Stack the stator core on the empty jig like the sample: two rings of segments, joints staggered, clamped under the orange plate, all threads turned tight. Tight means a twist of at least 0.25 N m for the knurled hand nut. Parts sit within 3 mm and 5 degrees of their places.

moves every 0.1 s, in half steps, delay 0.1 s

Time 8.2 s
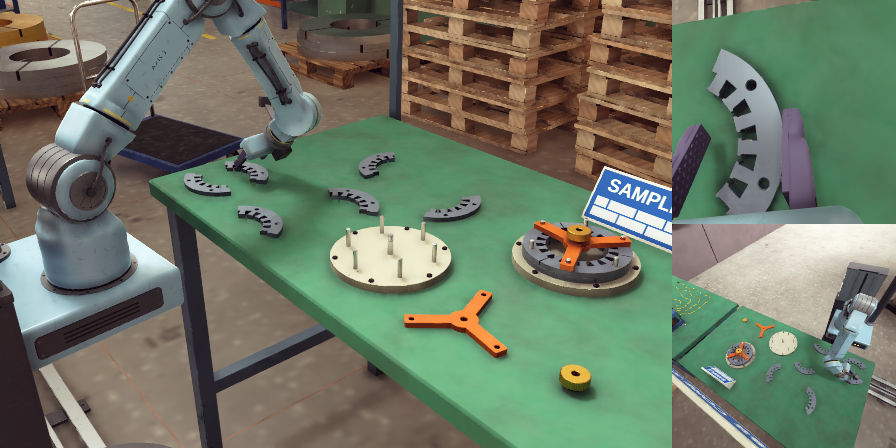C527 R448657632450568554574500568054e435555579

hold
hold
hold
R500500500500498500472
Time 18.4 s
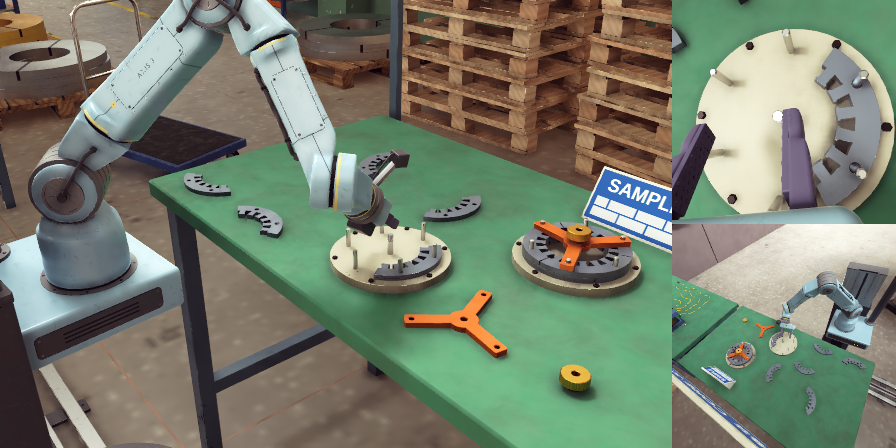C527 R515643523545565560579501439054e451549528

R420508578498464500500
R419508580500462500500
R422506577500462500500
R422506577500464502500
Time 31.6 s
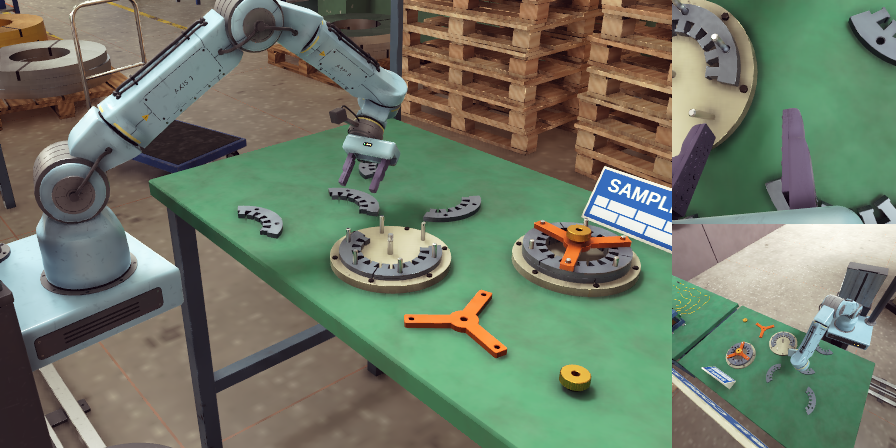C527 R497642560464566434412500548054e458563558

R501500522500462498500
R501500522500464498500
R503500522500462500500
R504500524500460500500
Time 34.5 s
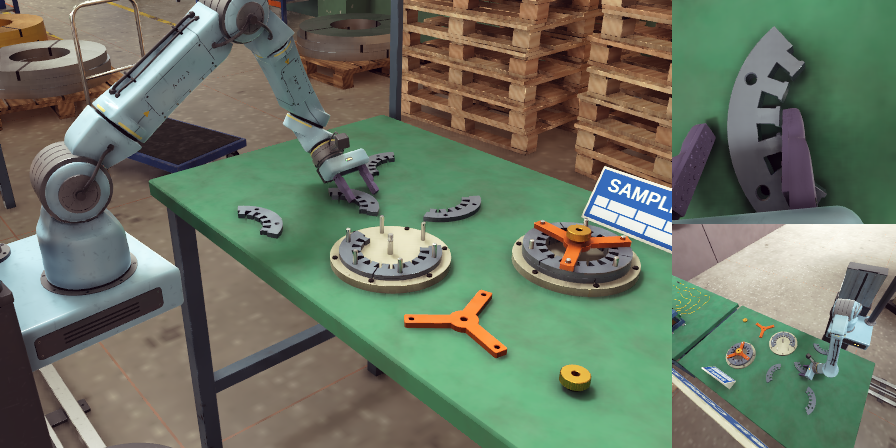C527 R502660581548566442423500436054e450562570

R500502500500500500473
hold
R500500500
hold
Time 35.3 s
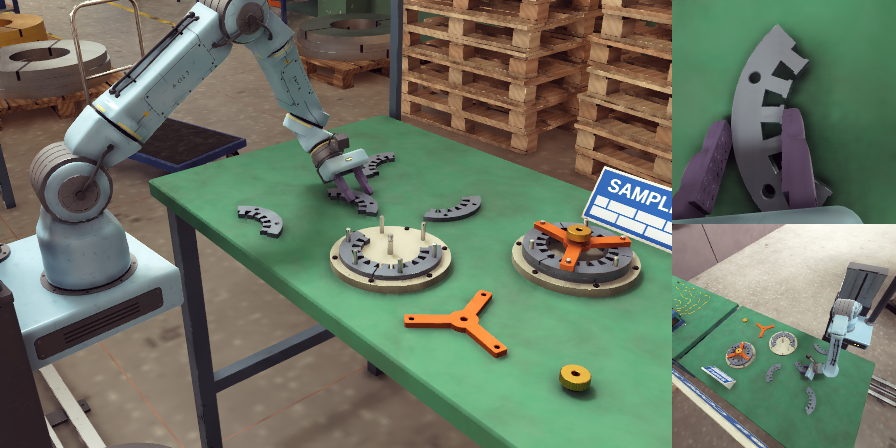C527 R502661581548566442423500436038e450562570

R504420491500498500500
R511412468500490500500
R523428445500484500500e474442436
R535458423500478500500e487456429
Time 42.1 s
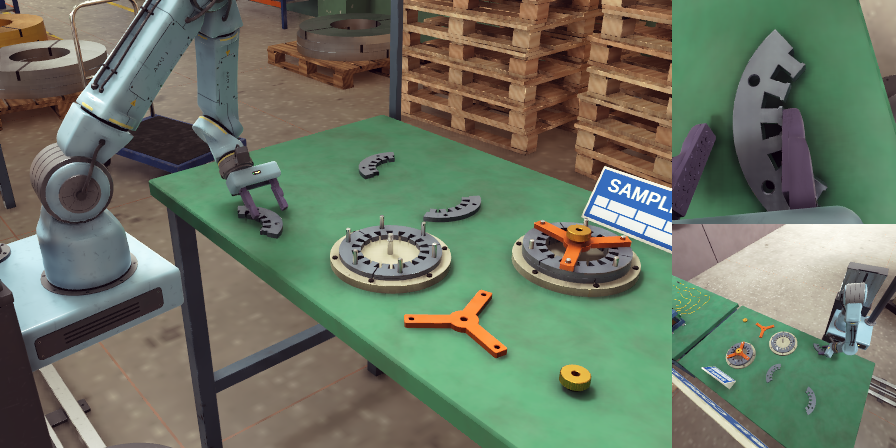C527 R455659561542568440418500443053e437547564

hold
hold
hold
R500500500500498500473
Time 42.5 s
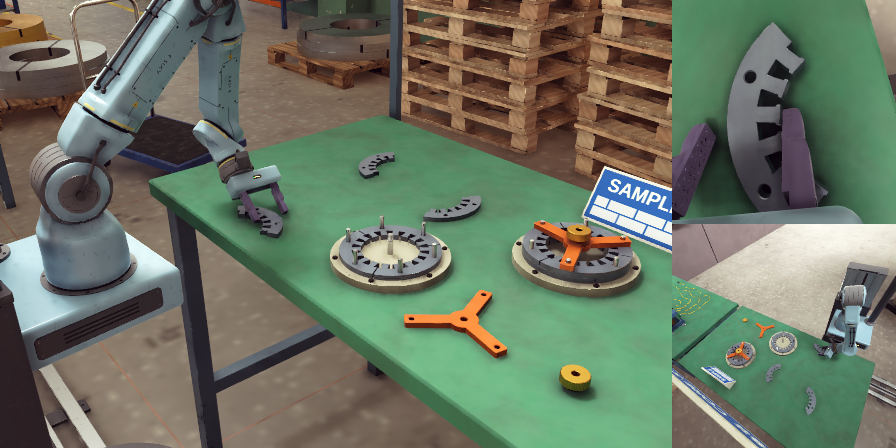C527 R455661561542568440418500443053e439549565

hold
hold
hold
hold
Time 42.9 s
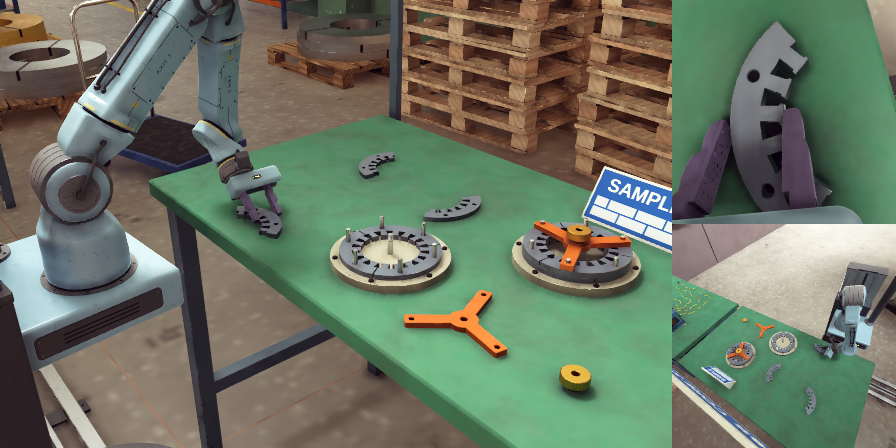C527 R455661561543568440419500442039e439549565

hold
R500492500
R502458500
R509422496500502500500
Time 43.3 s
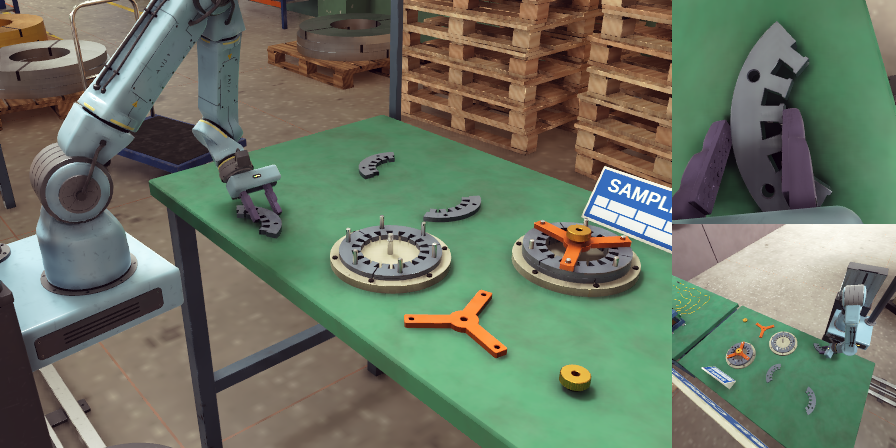C527 R455660561542568440419500442038e439548565

R527412485500506500500
R551430473500510500500
R571460464500514500500
R583484459500516500500
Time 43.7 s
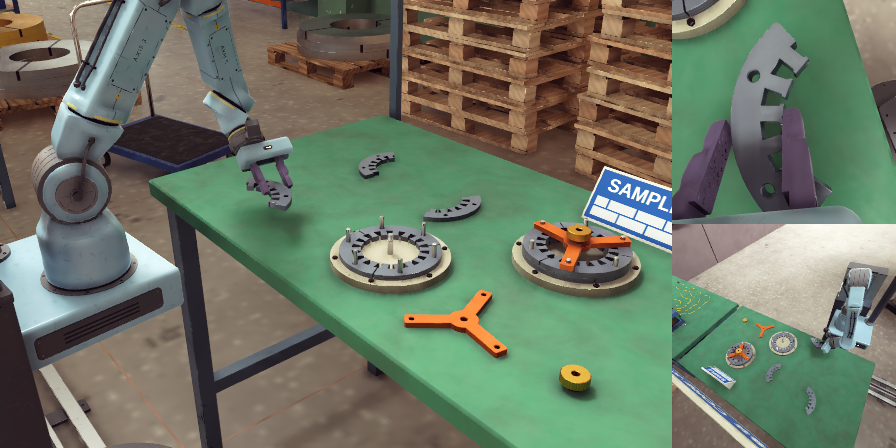C527 R463643557539568438416500446038e428537554

R590496457500516500500e540514471
R590498455500516498500
R588498455500516498500
R588500457500516498500
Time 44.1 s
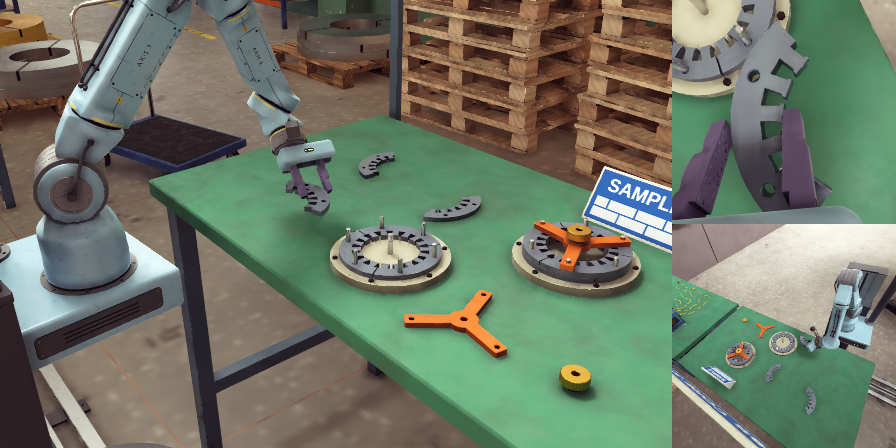C527 R482642547531568434409500458038e435539548

R588500455500516498500
R588500455500516500500
R586498458500516500500
R588498457500516498500e547536480
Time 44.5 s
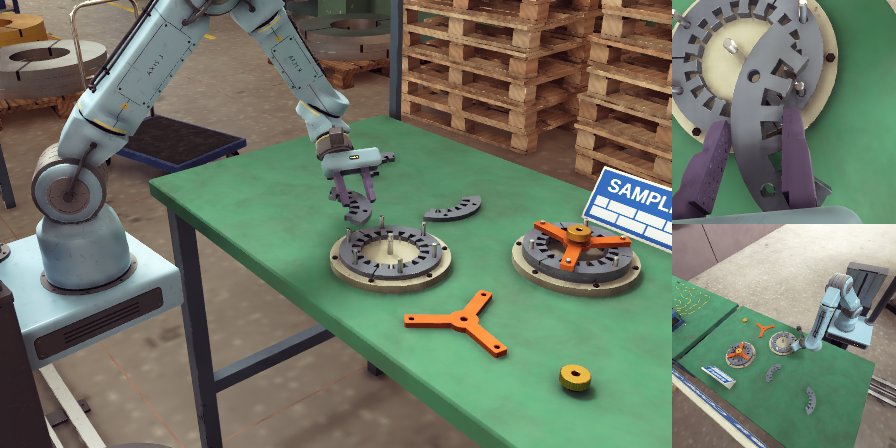C527 R502643538522568430405499469038e445545544

R588498457500514498500e549542480
R584500458500514500500
R575500463500514500500
R563498470500512498500
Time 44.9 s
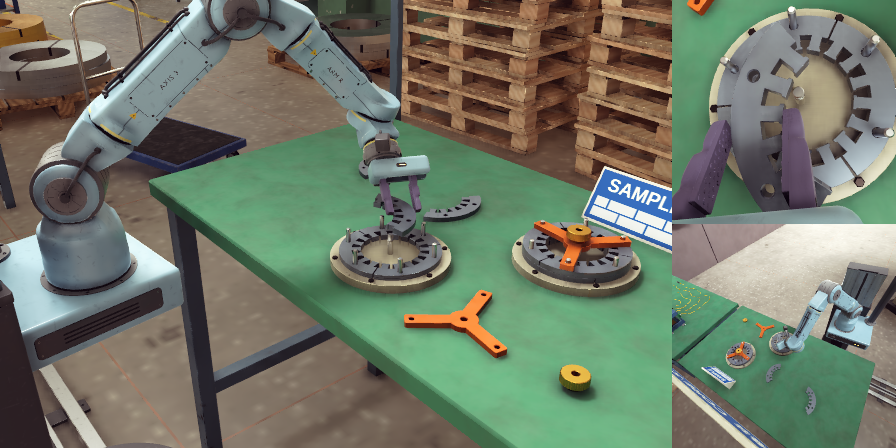C527 R520643528514568428402499480038e455554540

R544498479500508498500
R530498486
R515498492500502500500
R508498498
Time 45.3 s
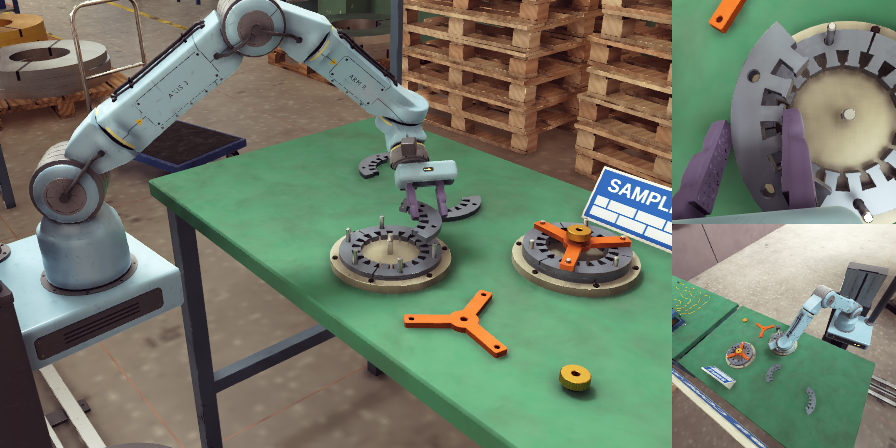C527 R529643524510568428401500486038e461560539

hold
R500498500
hold
hold
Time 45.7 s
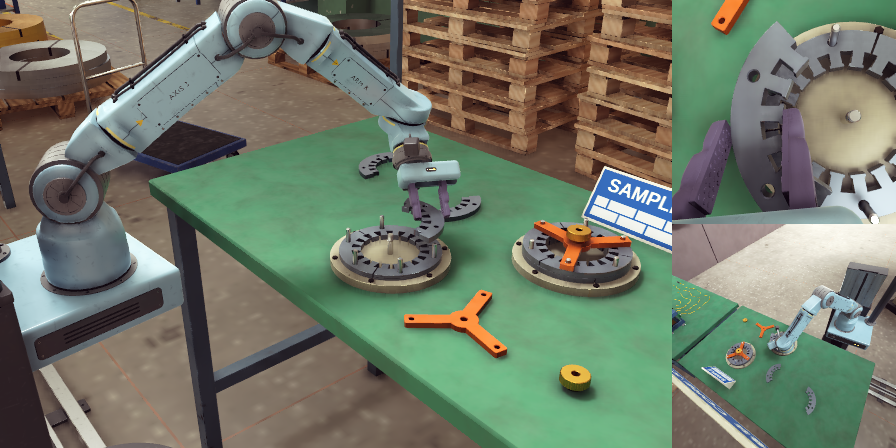C527 R530643524510568428401500486038e461561539

R498508500500500498500
R498518499
R498520499
R500518498
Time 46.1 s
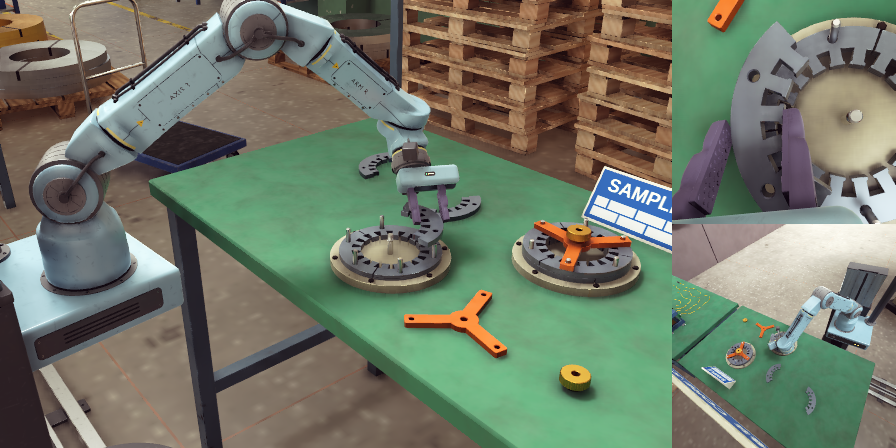C527 R529645524510568428401500486038e462562539

R500516500
R500518500
R500524500
R500532500
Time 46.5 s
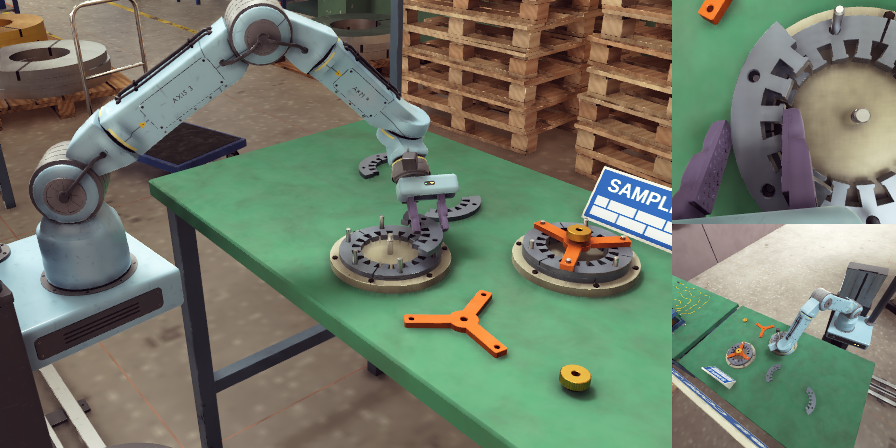C527 R529650523510568428401500486038e463564539

R500528500
R500514500
R500504500
hold
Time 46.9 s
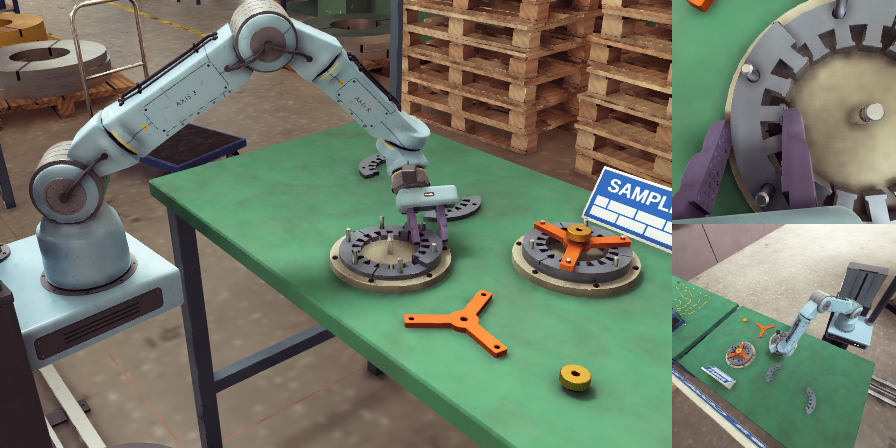C527 R529655523510568428401500486038e465567540

hold
R500500500500500500515
hold
hold
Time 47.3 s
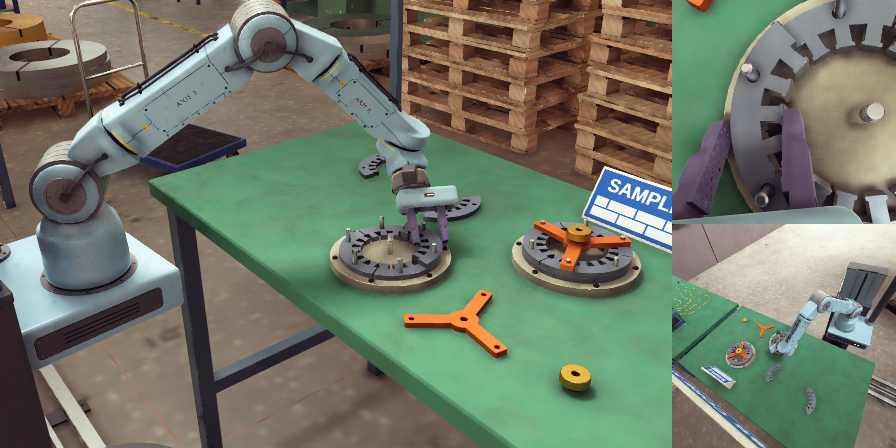C527 R529655523510568427401500486044e465567540

hold
hold
hold
R498466500e489480490
R496432499
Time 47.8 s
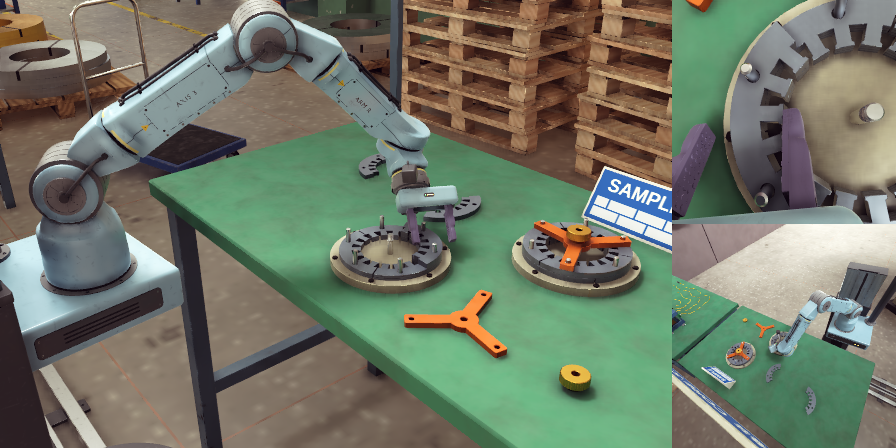C527 R529654523510568427401500486053e465567540

R496410499
R498406500
R498404500
R500404500
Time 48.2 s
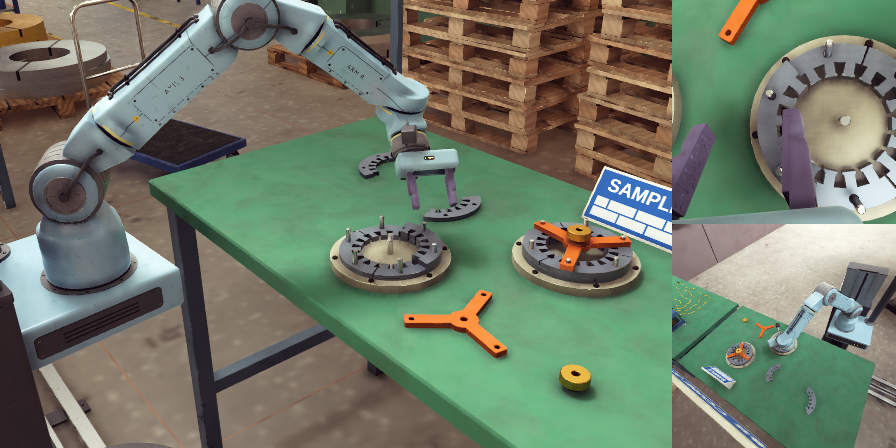C527 R529635523510568427401500486053e459557538

R500404502
R500410500
R500446498
hold
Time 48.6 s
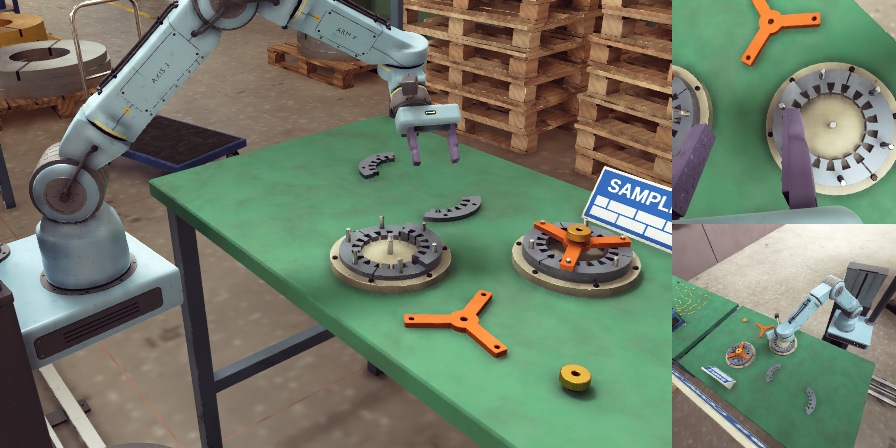C527 R529615523511568427401500486053e451550539

R500500500
Re502502493
hold
hold
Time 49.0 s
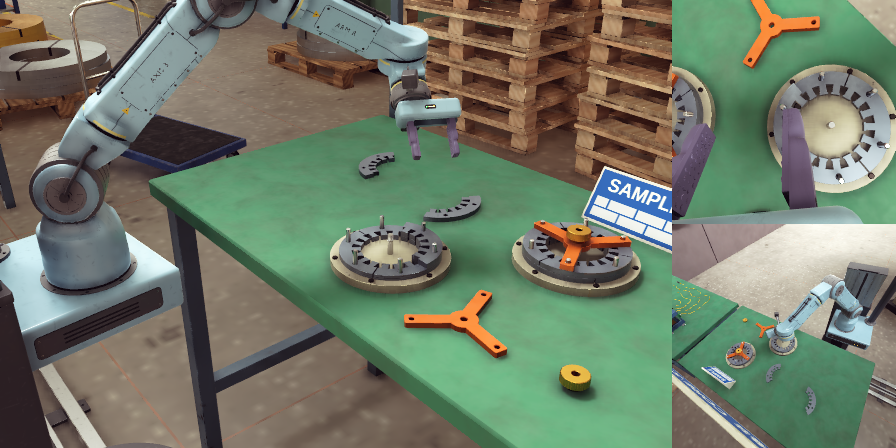C527 R528614523510568427401500486053e451549538

hold
R502500501
R505500503500496498500
R509500504500494498500
R514498507500490498500
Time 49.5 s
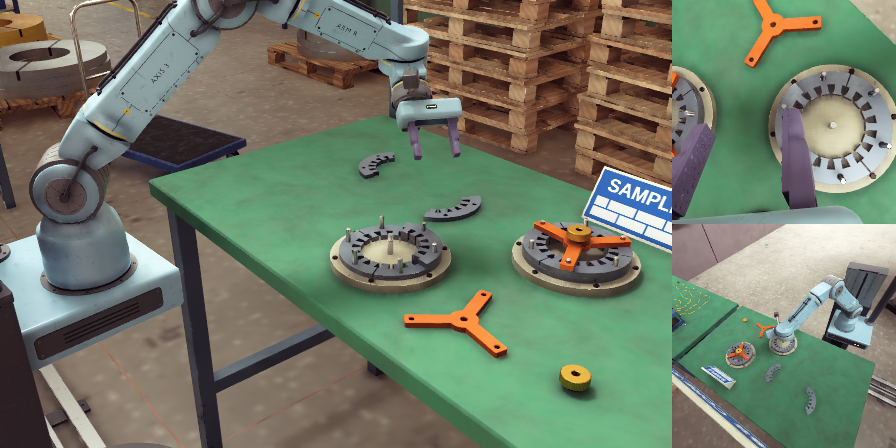C527 R529614524511568427401501485053e451549538

R519498510497486497500
R522498515497482497500e495498514
R527496518497478495500e496498516
R531496523497474495500e495498514
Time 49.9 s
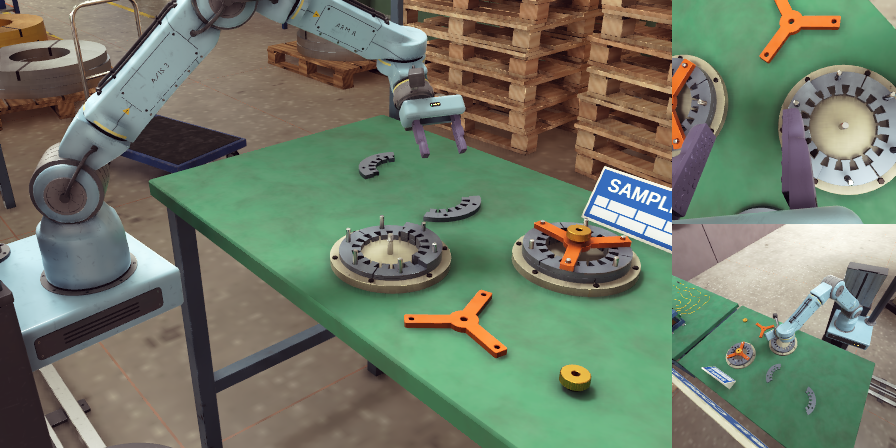C527 R533614526520566428403502475053e451549539

R533496525497472495500e495498512
R537494532497470495500e495498514
R538492538496466493500e494496516
R538492544496464493500e492496516
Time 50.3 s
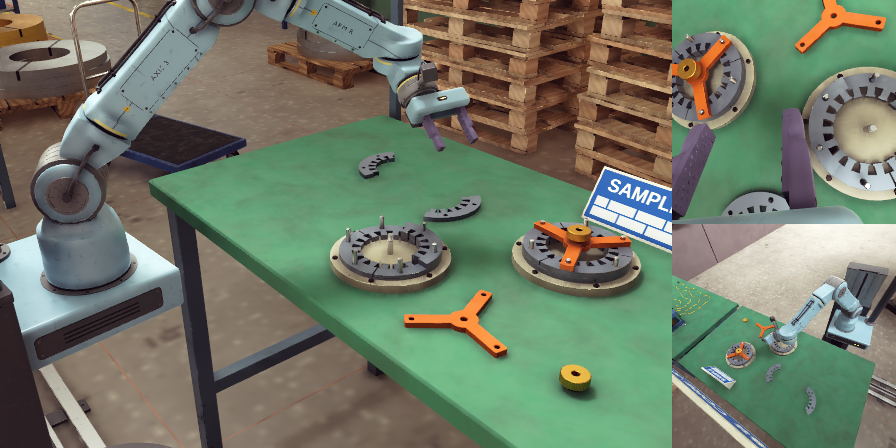C527 R540613532537563432410505456053e450549542

R540492552496460493500e492496516
R539492558496458493500e490498519
R537492565497456495500e490496519
R532492572497454495500e490496519
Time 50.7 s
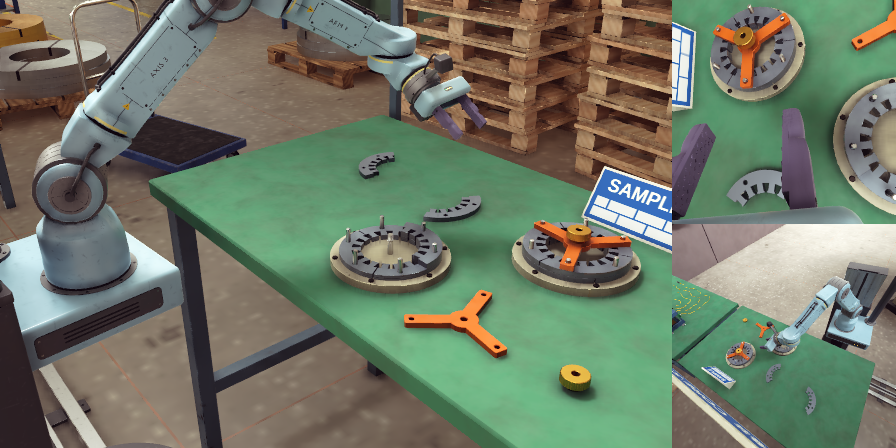C527 R549611543559559444427508432053e448548546

R529492577497452495500e488496519
R523492585495452495500e488498519
R516492589495450495500e488496519
R509496593497448495500e486496520
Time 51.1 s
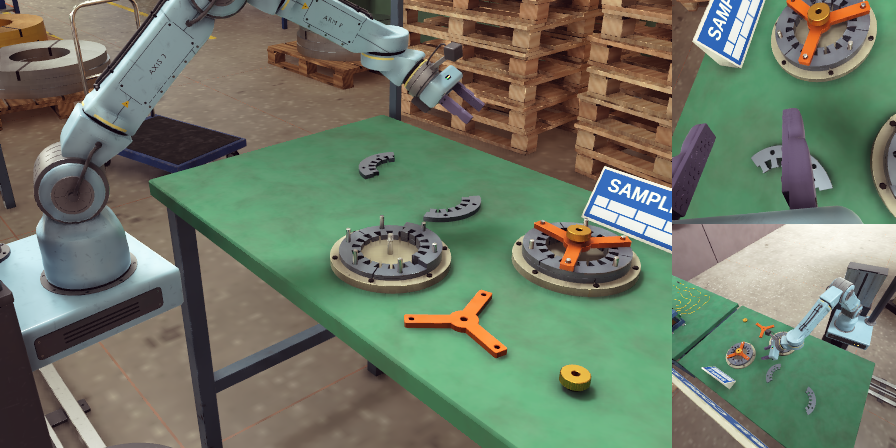C527 R555609559576555466456507411053e446548551

R503496594497448497500e487496522
R495498596496450499500e488498519
R487500596496450499500e488498519
R480502594496450499500e488496519
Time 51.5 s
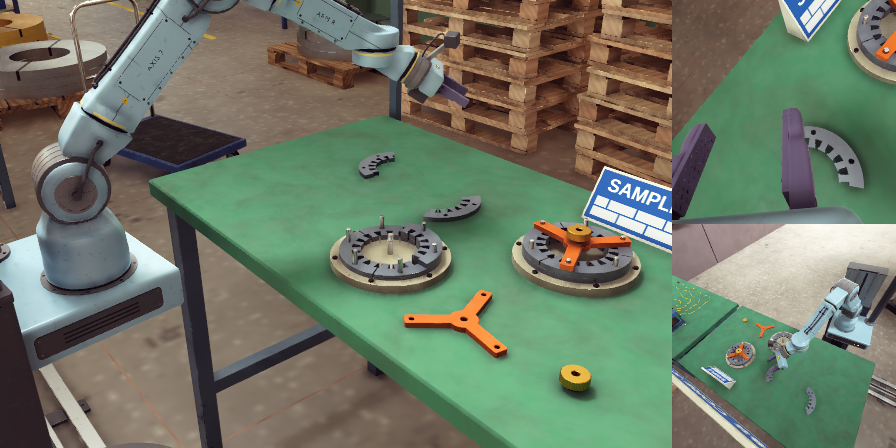C527 R555609580585553496493504400053e443547555

R474502593496450501500e486496518
R466504587497452503500e486498518
R459506584497454503500e485498516
R456504579497454503500e487496516
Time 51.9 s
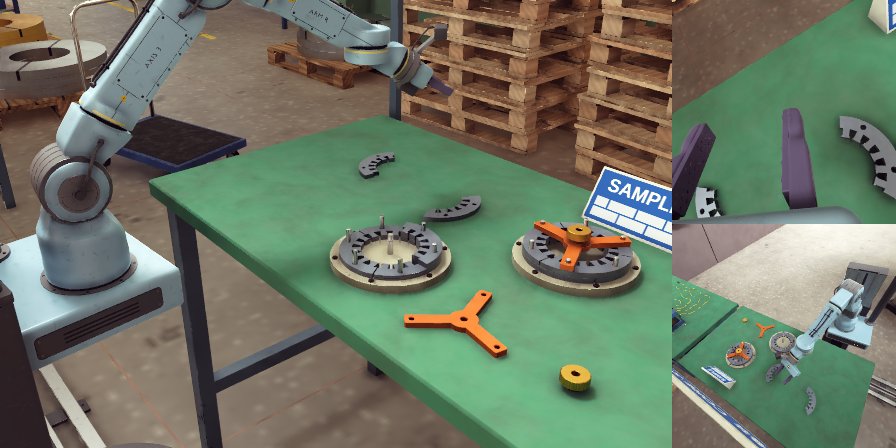C527 R549609600581554525529501404054e440546559

R452506572497456503500e487498514
R450506566497458503500e487498514
R450508558495462503500e489498513
R449508552495464503500e491496513
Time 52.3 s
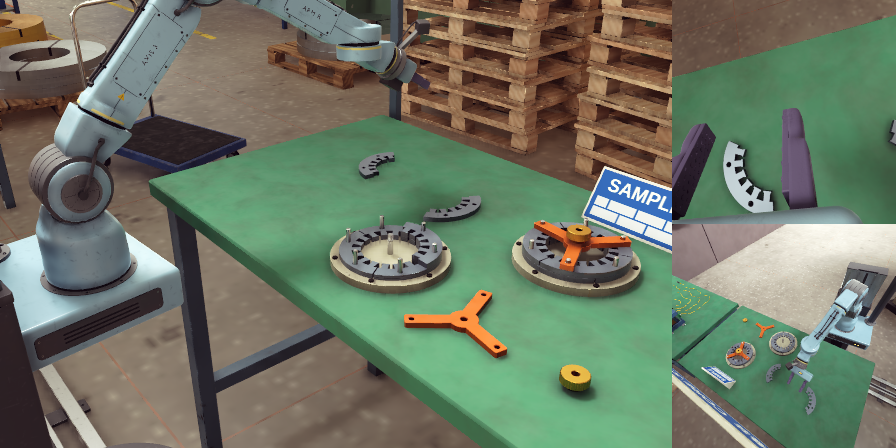C527 R539611616567556548559499419053e437546562

R451508543497468505500e490498511
R453508536497470505500e490500511
R456508531497472505500e492500508
R462506528497476503500e494498508
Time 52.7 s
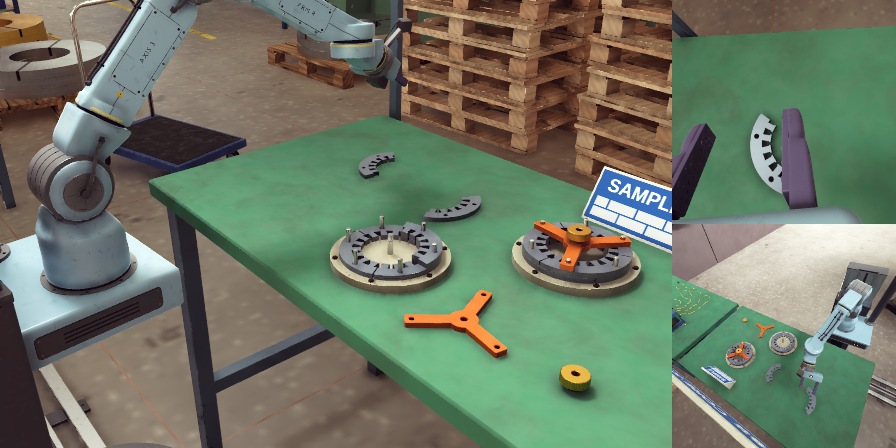C527 R528612626551560561577499436053e435545565

R466506521497480503500e493498506
R471506517499484502500e495500505
R476502512499486502500e495500505
R482502511499490502500
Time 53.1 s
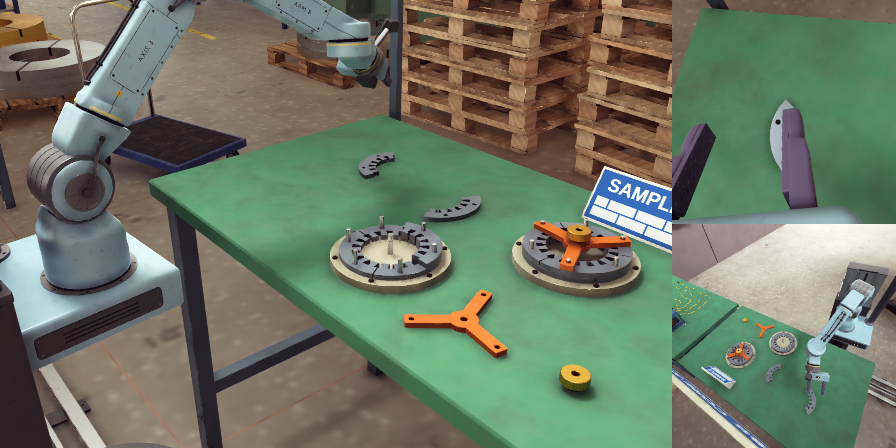C527 R520614631540562567586500449053e433545566

R489502507498494500500
hold
hold
R500508498
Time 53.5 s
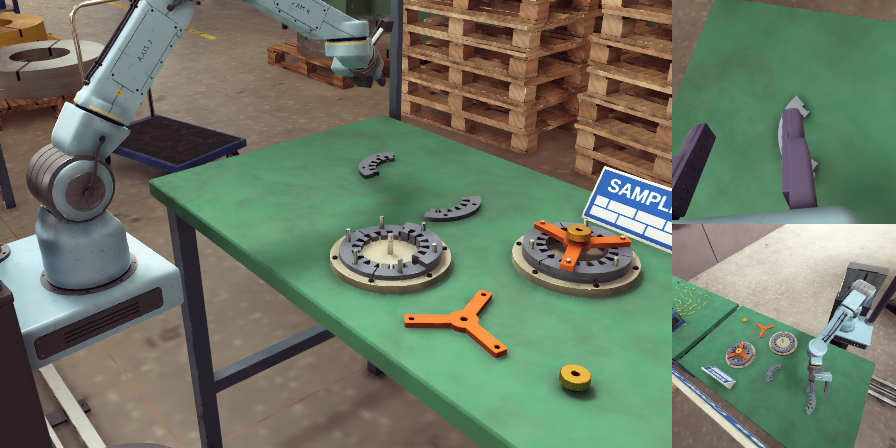C527 R518614632536563569589499454053e433545567

R501546496
R502588493500500502500
R502612493
R500610492
